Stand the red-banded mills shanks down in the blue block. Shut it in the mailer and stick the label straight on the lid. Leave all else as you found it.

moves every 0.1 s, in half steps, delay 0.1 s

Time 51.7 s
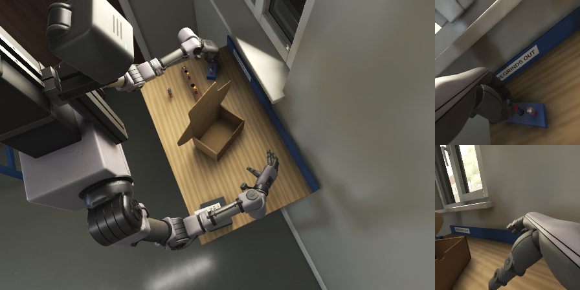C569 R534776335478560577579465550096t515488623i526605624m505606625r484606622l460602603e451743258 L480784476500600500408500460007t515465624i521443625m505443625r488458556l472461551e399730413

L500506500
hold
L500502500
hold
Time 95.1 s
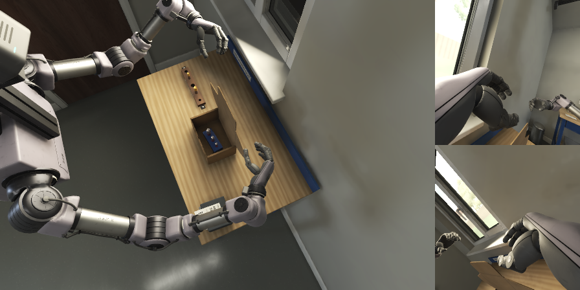C569 R520716328458520589589488545028t515525625i522568625m505568625r487568622l467569609e440724258 L486691412516542411412548507040t515481624i523426625m505426625r487425622l466425610e391711420

hold
hold
hold
R500502500 L500502500
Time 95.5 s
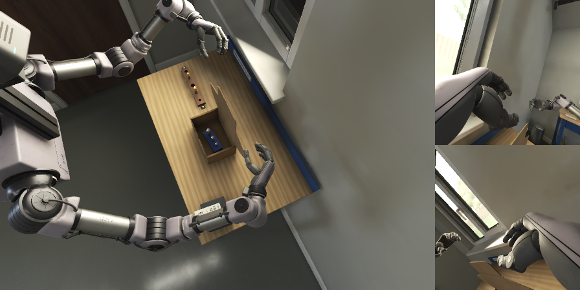C569 R521716327458520589589488545028t515525625i522568625m505568625r487568622l467569609e440723258 L486691412516542411412548507040t515481624i523426625m505426625r487425622l466425610e391711420

R500510500e500510500 L500510500e500510500
R500522500e500524500 L500522500e500524500
R500536500e500536500 L500534500e500536500
R500542500e500540500 L500542500e500542500
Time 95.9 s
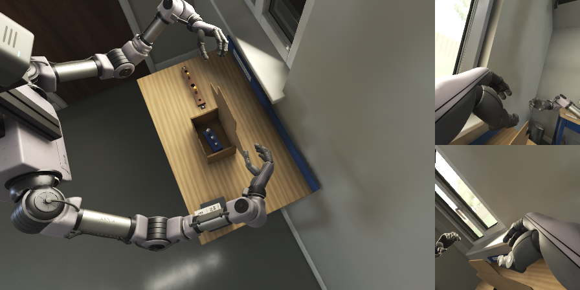C569 R521721327458520589589488545028t515525625i522568625m505568625r487568622l467569609e440728258 L486696412516542411412548507040t515481624i523426625m505426625r487425622l466425610e391716420

R500552500e498544500 L500552500e498546498
R500552500e498544500 L500552500e498546498
R500544500e500542500 L500546500e500544500
R500542500e500542500 L500544500e500544500
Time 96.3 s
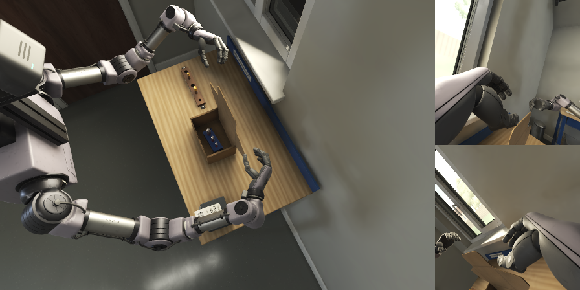C569 R521731327458520589589488545028t515525625i522568625m505568625r487568622l467569609e440738258 L486707412516542411412548507040t515481624i523426625m505426625r487425622l466425610e391726420

R500540500e500542500 L500538500e500540500
R500540500e500542500 L500538500e500540500
R500542500e500542500 L500542500e500542500
R500542500e500542500 L500542500e500542500
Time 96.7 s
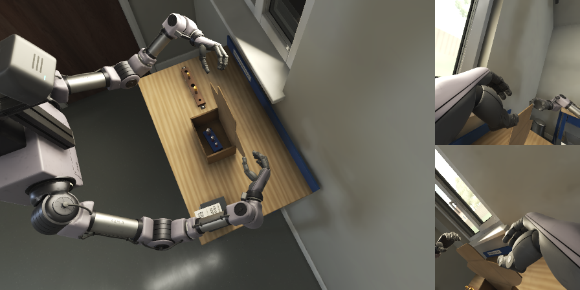C569 R521740327458520589589488545028t515525625i522568625m505568625r487568622l467569609e440747258 L486716412516542411412548507040t515481624i523426625m505426625r487425622l466425610e391735420

R500540500e500542500 L500540500e500540500
R500542500e500542500 L500542500e500542500
R500542500e500542500 L500544500e500542500
R500540500e500542500 L500540500e500540500
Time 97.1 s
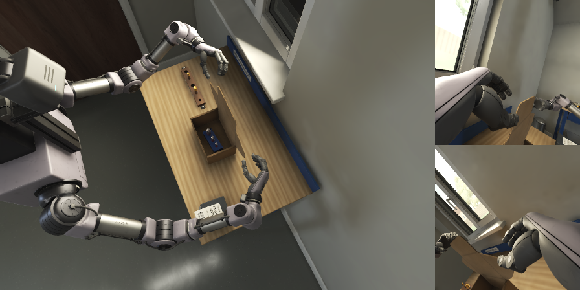C569 R521750327458520589589488545028t515525625i522568625m505568625r487568622l467569609e440756258 L486725412516542411412548507040t515481624i523426625m505426625r487425622l466425610e391744419

R500540500e500542500 L500540500e500542500
R500538500e500542500 L500538500e500542500
R500532500e500540498 L500532500e502538502
R500522500e502532498 L500522500e502528502
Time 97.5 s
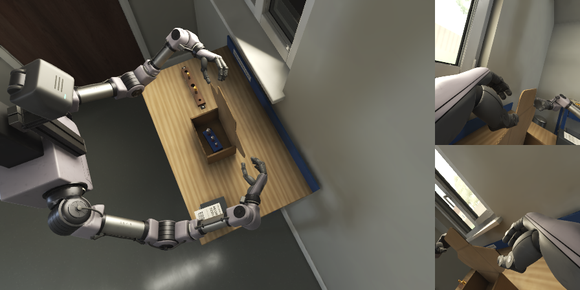C569 R520758327458520589589488545028t515525625i522568625m505568625r487568622l467569609e440765258 L486733412516542411412548507040t515481624i523426625m505426625r487425622l466425610e391753420

R500508500
hold
hold
hold
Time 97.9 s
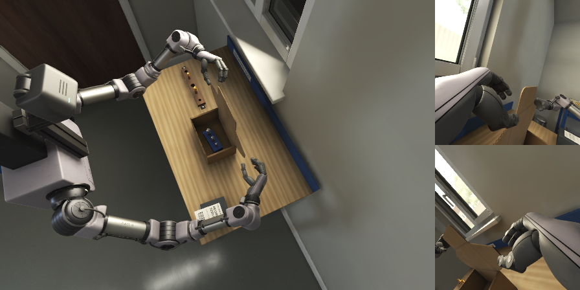C569 R521759327458520589589488545028t515525625i522568625m505568625r487568622l467569609e440766258 L486734412516542411412548507040t515481624i523426625m505426625r487425622l466425610e391754420

hold
L503502490
L509500475
L517500453
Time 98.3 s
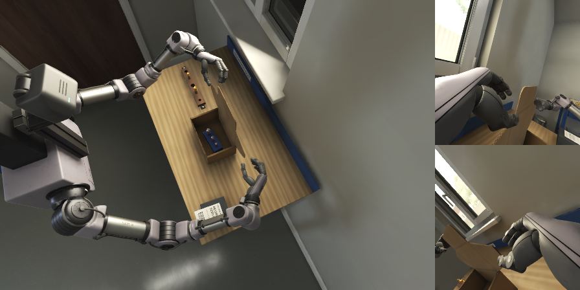C569 R520759328458520589589488545028t515525625i522568625m505568625r487568622l467569609e440766258 L487734409516542411412548507040t515481624i523426625m505426625r487425622l466425610e392755418

L524502435500498500500
L528502430
L526500436502500496500
L516498459509500481500
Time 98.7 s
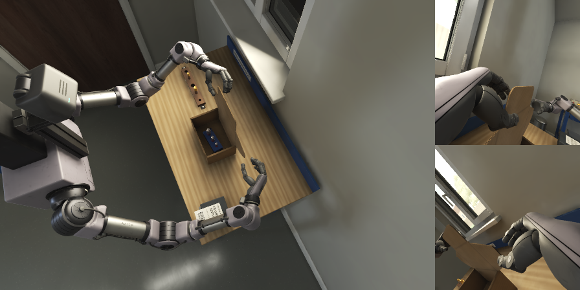C569 R520759327458520589589488545028t515525625i522568625m505568625r487568622l467569609e440766258 L492734395517542411413549507040t515481624i523426625m505426625r487425622l466425610e396758408

L503500480516500465500
L494500492518500457500
L492500496519500455500
L494500498519500453500
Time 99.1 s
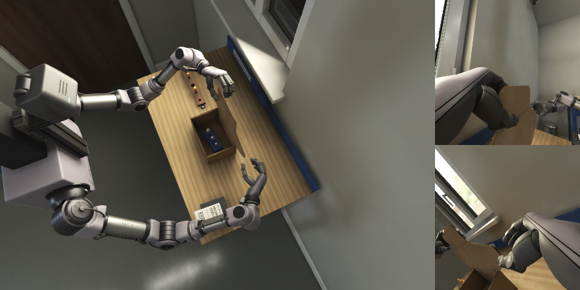C569 R520759327458520589589488545028t515525625i522568625m505568625r487568622l467569609e440766258 L493734392530546417430570514040t515481624i523426625m505426625r487425622l466425610e395761406

L494498498519500451500
L490500497519500453500
L488502495519500453500
L486504493519500453500
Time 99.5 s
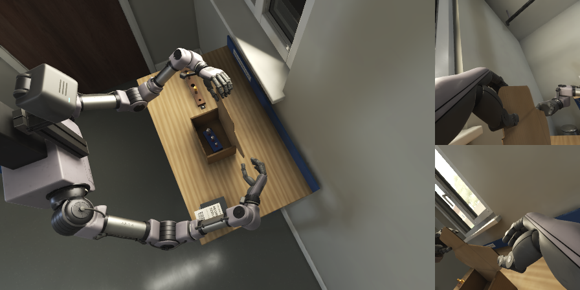C569 R520759327458520589589488545028t515525625i522568625m505568625r487568622l467569609e440766258 L491734392547544423460588526041t516481624i523426625m505426625r487425622l466425610e392764407

L484506493519500453500t498499500
L482510493521500453500
L483512491521502453500
L483514491519502453500t495500500
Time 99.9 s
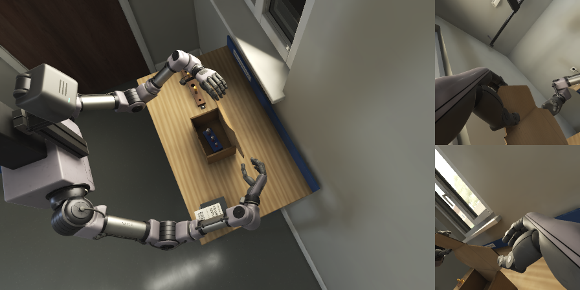C569 R520759327458520589589488545028t515525625i522568625m505568625r487568622l467569609e440766258 L488735391560537429487592537041t518480624i523424625m505426625r487425622l466425610e389766408

L484518493521502451500t495500500
L486520493521500451500t494500500i500503500
L488520495521500451500
L490522495521502451500i500504500
